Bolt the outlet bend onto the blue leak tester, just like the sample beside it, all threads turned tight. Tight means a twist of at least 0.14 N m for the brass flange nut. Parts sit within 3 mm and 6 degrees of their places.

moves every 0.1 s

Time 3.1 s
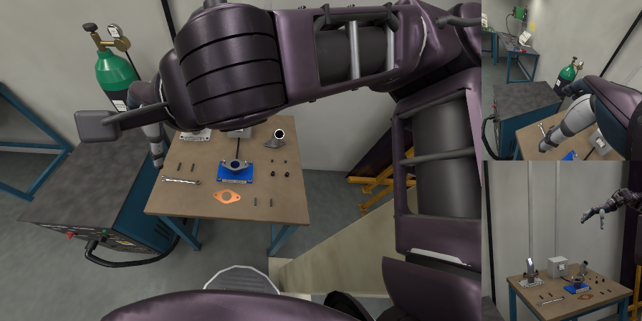C554 R464549302455589498448476582080t513490603i518589604m503590605r489590602l476588586e558525309 E504553

R499500499
B503501504
B510504515
B519508530
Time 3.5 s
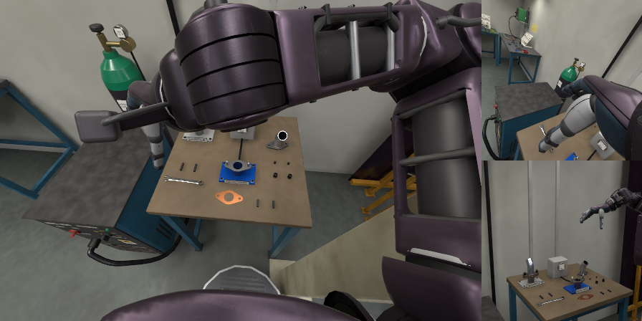C553 R464548302455589498448475582080t513490603i518589604m503590605r489590602l476588586e559525309 E504553

B528511544
B536515555
B542518564
B545519569
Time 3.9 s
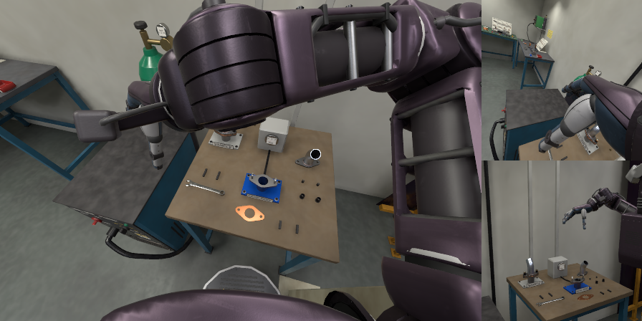C554 R464549302455589498448476582080t513490603i518589604m503590605r489590602l476588586e561525305 E504553

B546520572
B545520571
B541519566
B537516559
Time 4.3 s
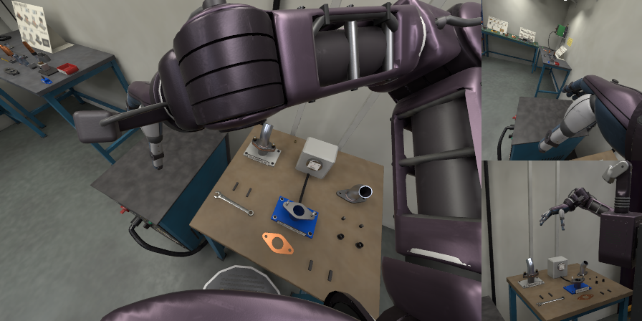C554 R464549301455589497448476582080t513490603i518589604m503590605r489590602l476588586e561525305 E504553

B531513547
B523509534
B513505520
hold
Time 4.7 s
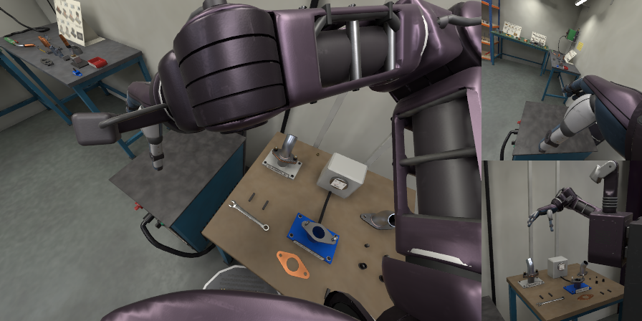C554 R464549301456590497448476582080t513490603i518589604m503590605r489590602l476588586e559525307 E504553

hold
hold
hold
hold
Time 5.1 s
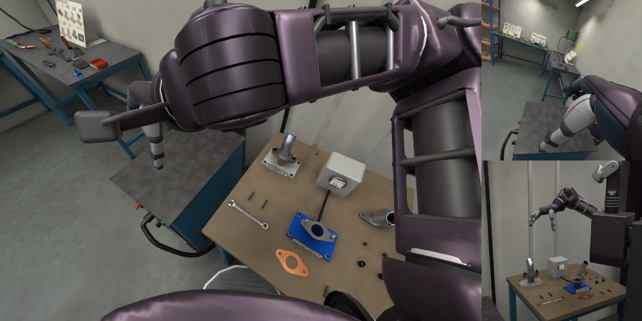C553 R464549302455589498448476582080t513490603i518589604m503590605r489590602l476588586e558525310 E504553

hold
hold
hold
hold
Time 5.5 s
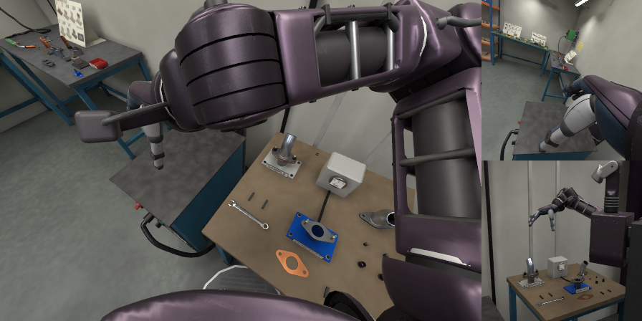C554 R464549302455589498448476582080t513490603i518589604m503590605r489590602l476588586e558525309 E504553

R499497499e500497500
R499490500e500490500
R499482500e500482500
R499475499e500476500
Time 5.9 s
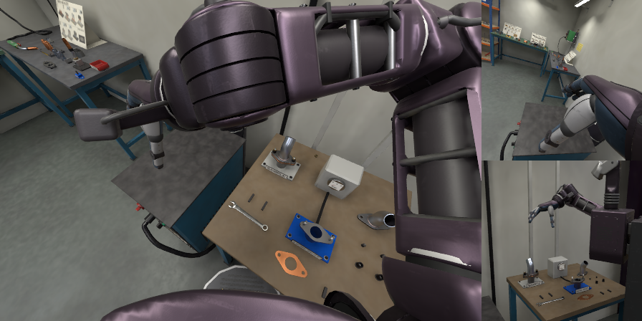C554 R464548302455589498448476582080t513490603i518589604m503590605r489590602l476588586e558526309 E504553

R498471499e500473499
R498472499e500474499
R499476499e500477500
R499477499e500477500
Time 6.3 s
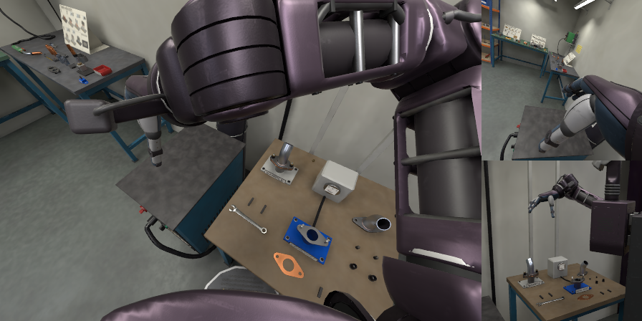C554 R464547302455589498448476582080t513490603i518589604m503590605r489590602l476588586e558524309 E504553

R499478499e500477500
R499477499e500477500
R499480499e500479501
R499486499e500483501
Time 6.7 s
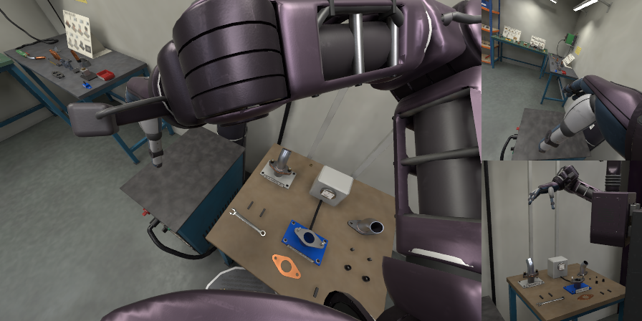C554 R464548302455589498448476582080t513490603i518589604m503590605r489590602l476588586e558526309 E504553

hold
hold
hold
hold
hold
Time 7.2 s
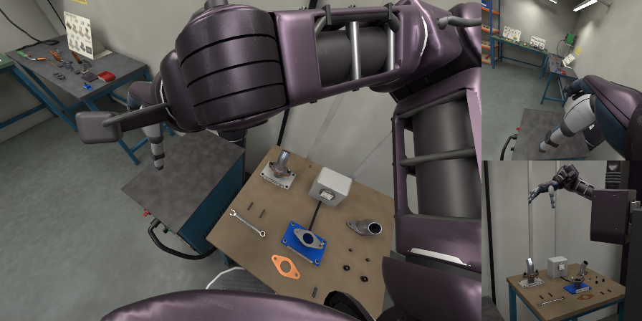C554 R464549301455589498448476582080t513490603i518589604m503590605r489590602l476588586e558525309 E504553

hold
E488504
E461513
E428525
E401534
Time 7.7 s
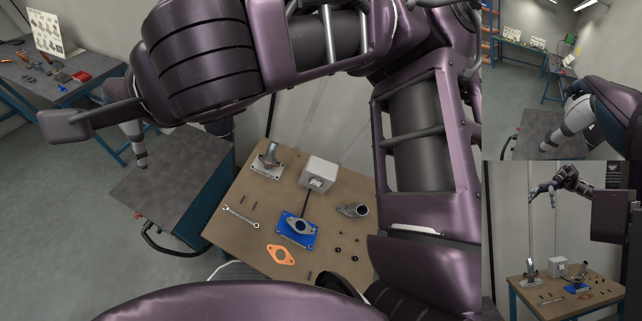C556 R456548297456589492437476574080t513490603i518589604m503590605r489590602l476588586e548525317 E496556

E390538
E399534
E427525
hold
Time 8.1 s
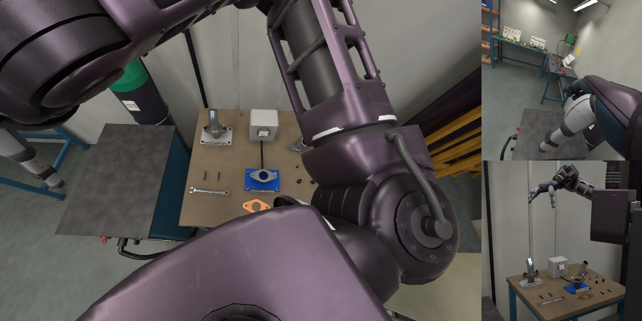C565 R435546274464589474412476541080t513490603i518589604m503590605r489590602l476588586e510523332 E471565

hold
hold
R499500499
hold
hold
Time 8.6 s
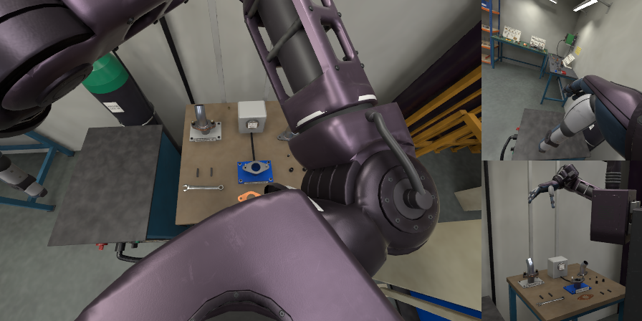C566 R433546271465589472410476535080t513490603i518589604m503590605r489590602l476588586e504523333 E468566

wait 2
Ri501500500r500493501l500499501
Rm501500500r500468497l501483506
Ri502500500m502500500r501447475l505456499
Rr502455458l506448476
